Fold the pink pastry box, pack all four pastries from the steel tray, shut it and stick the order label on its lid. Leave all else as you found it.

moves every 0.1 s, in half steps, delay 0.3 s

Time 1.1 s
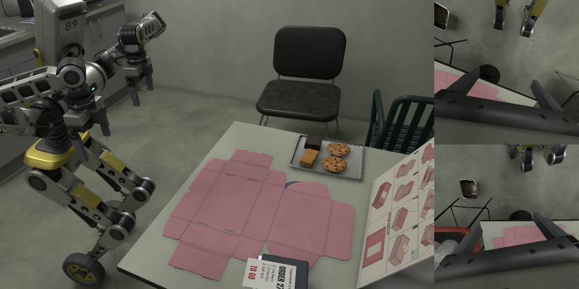C535 R410629438500600500522500598110e342589419 L428631515500600500521500598110e431589586

hold
R500496500 L500496500
R500484500e500484500 L500484500e500484500
R500468500e500468500 L500468500e500468500
R500456500e500458500 L500456500e500458500
R500448500e501454502 L500448500e498454499
R500448500e501454502 L500448500e498454499
R500456500e499456502 L500456500e500458500
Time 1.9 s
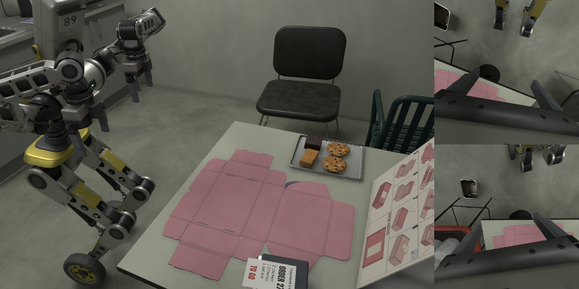C535 R410624438500600500522500598110e342585419 L428627515500600500522500598110e431586585

R500462500e500460500 L500462500e500460500
R500464500e500462500 L500464500e500460500
R500462500e500462500 L500462500e500460500
R500462500e500460500 L500462500e500462500
R500462500e500460500 L500462500e500462500
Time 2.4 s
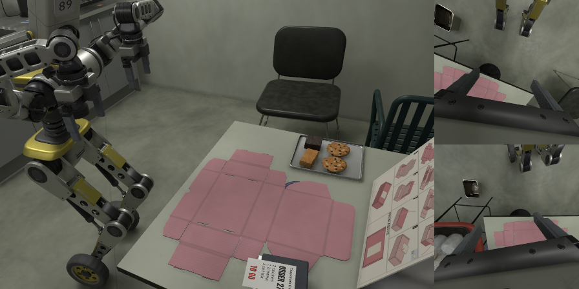C535 R410613438500600500522500598110e342573419 L428615514500600500522500598110e431574585

R500466500e501462498 L500466500e502462501
R500474500e499468496 L500474500e504466501
hold
hold
hold
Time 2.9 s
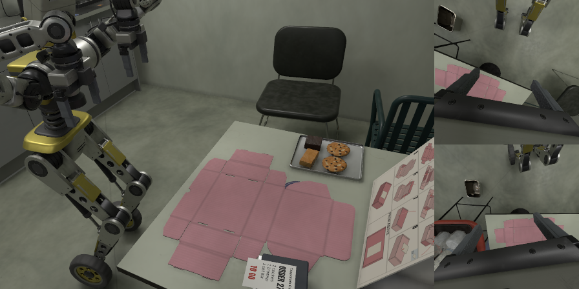C535 R410602438500600500522500598110e342563419 L428604515500600500522500598110e431563585

hold
hold
L515526532500498500500
L529554563
L536568580500496500500
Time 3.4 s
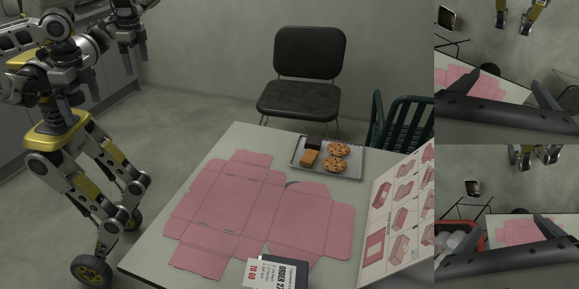C535 R410601438500600500522500598110e342561419 L428604515500600500521500598110e431561586

L535566577500496500500
L534564575500496500500e503538578
L536564576e498538577
L535566577500496500500e493538573
L536566576
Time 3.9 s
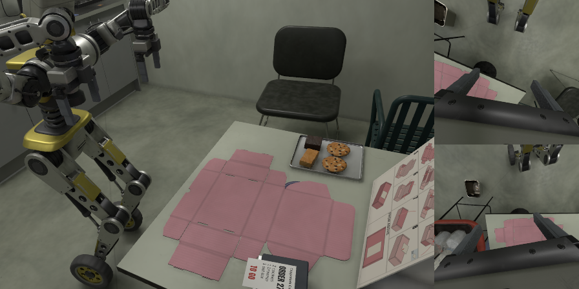C535 R410601438500600500522500598110e342561419 L436618531500600500519500598110e435569601

L536564576500496500500
L533560571502496501500
L520538546
R500500500
hold
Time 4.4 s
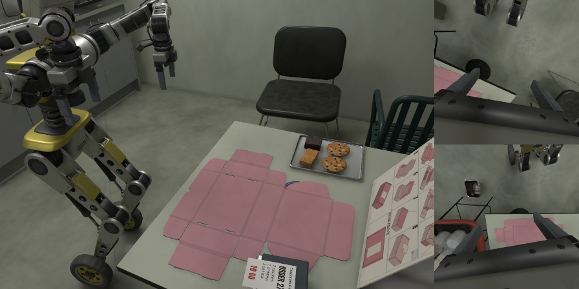C535 R410601438500600500522500598110e342561419 L445636552500600499515501599110e433581622

L501498498
hold
hold
hold
R497502495500502500500
R495504490502506499500
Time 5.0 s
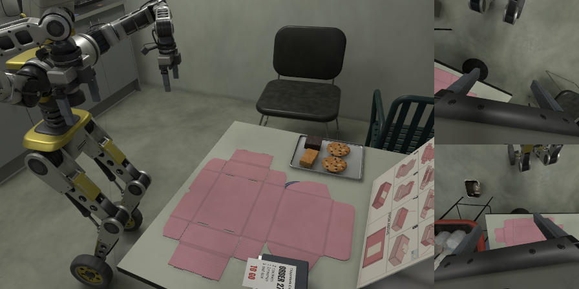C535 R410601438500600500522500598110e342561419 L447639556500600500515500599110e431584626

R491508483505510497500
R489512476505512497500e480518490
R485516473507514498500e474522490
R482520471509518498500e471532485
R480528469511520497500e470542482
R480536469513520498500e470550481
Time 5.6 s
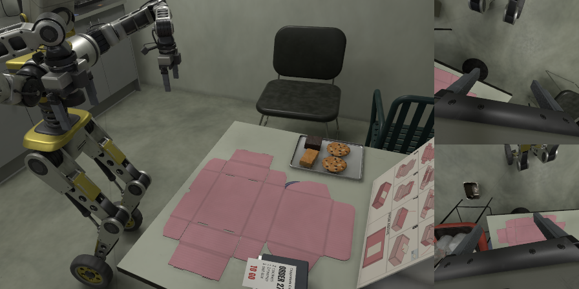C535 R408603434501600503528497596110e339564417 L447639556500600500515500599110e431584626

R483542474515518498500e475556480
R487548479517518499500e481562480
R493552488519516499500e487570479
R499554496519512499500e495570482
R506556506519508499500e505568485
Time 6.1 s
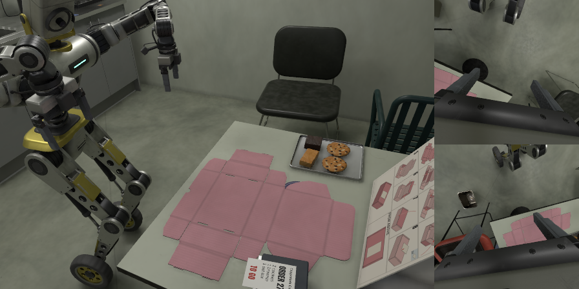C535 R403611426505599514544486589110e331576412 L447639556500600500515500599110e431584626

R516556515516506501500e513570485
R523554526515502500500e527566485
R531548535515498500500e535566490
R537544543513494500500e548560492
R543538553508490500500e558554495
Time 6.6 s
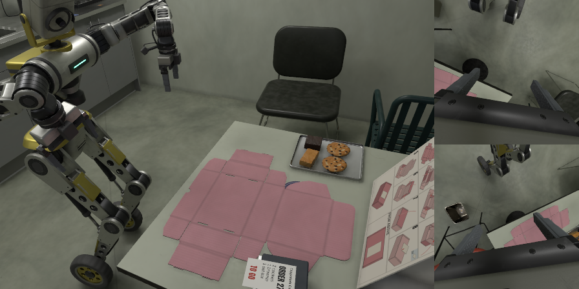C535 R404626426508595530553470580110e331595407 L447639556500600500515500599110e431584626

R547532560504486501500e568538498
R545524564500484500500e573524501
R545518564496484499500e572514505
R541514565494482500500e573504507
R539510564489482501500e576494511
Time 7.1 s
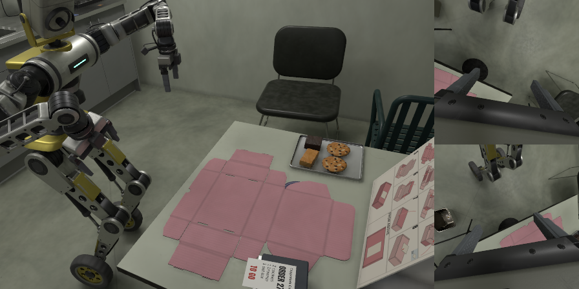C535 R414637439504592539547463580110e345610406 L447639556500600500515500599110e431584626

R536504559486482498500e571488513
R530500553484482497500e566482516
R525500547482484499500e563474519
R523500540480486498500e557470519
R521498534480486496500e551466519
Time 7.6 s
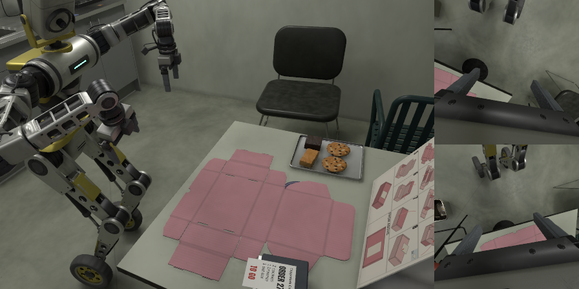C535 R425641454498594533535469588110e365611408 L447639556500600500515500599110e431584626

R517496526480488496500e540468519 Le501504498
R514494521480490496500e533466516
R512496516483492495500e528468517
R509496511487494496500e519476512
R508496509489496497500e515478511
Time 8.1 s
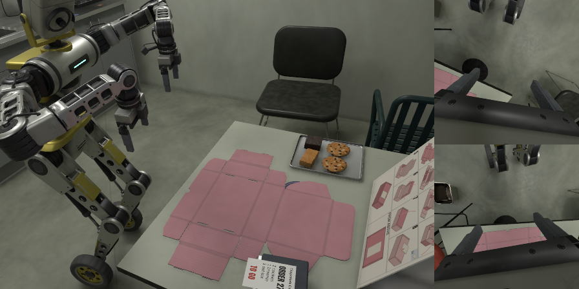C535 R431640465497599516521485597110e380603413 L447639556500600500515500599110e431584626

R505498506492498498500e512482510
R503498503496498499500
hold
hold
hold
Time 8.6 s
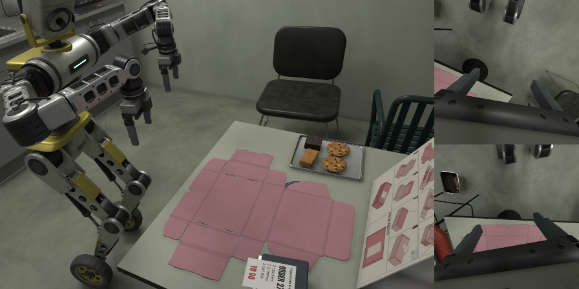C535 R434639469500600501515499599110e385596417 L447639556500600500515500599110e431584626

B501500495
B503500483
B505500469
L501500498 B507500456
R499500498 L501500498 B509499445
B511499436
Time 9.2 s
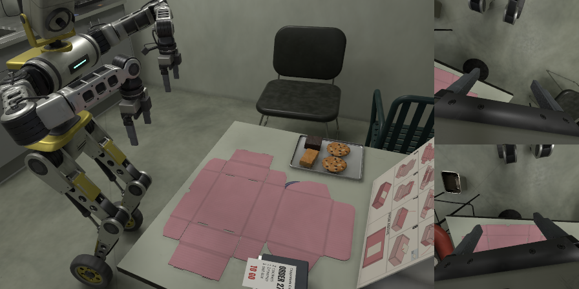C535 R434639468500600500516500599110e383596416 L447639555500600500516500599110e434584624

R499502498500502500500 B512499430
B512500426
B512499425
L498500499 B512499427
B512499432
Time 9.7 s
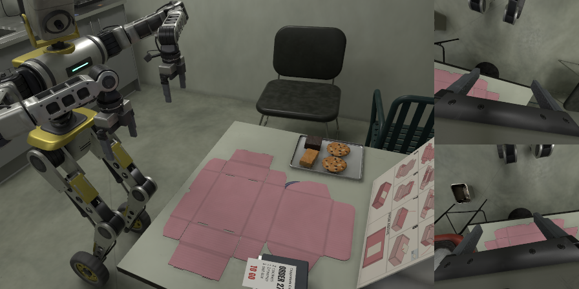C535 R421639448500600500537499593110e362596409 L454639530500600500537500593110e455584602

L500500500 B510500439
B508500449
B506500461
R502498501 B505500474
B503500488
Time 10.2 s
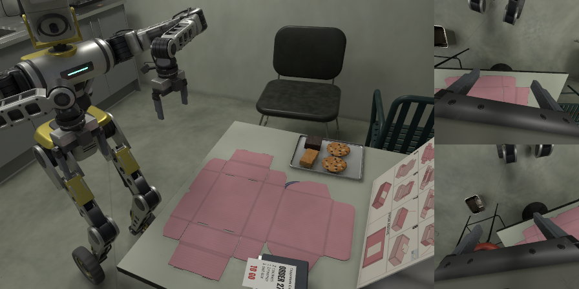C535 R402639430500600500561499580110e334596407 L454639499500600500560500580110e474584569

R504500501499498502500 L501500502 B505500501
R501500502 B514500512
B527500520
B540501528
L502502499 B550501535
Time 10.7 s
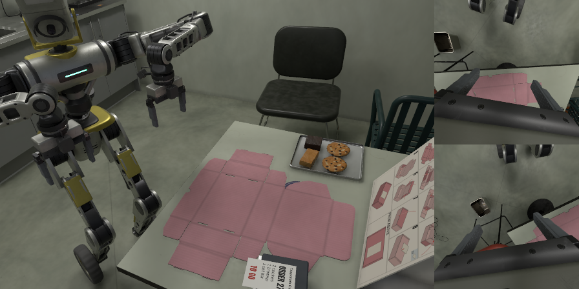C535 R395639425500600500566500575110e326596408 L453639490500600500567500575110e479584557

B557502541
B562503544
R502500501 B565503546
B565503546
B561502544
